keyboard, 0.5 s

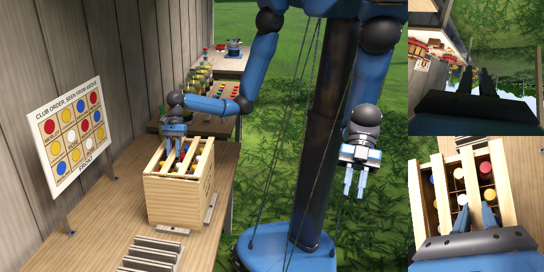R -136 644 1054, -6 89 -45, -98 4 21, 27. L 364 489 596, -34 62 -71, 90 0 -43, 20. Base. Camera 922, -1 47 88, 100 2 0

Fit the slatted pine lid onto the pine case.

R> a5 f3 s3 j1 x11
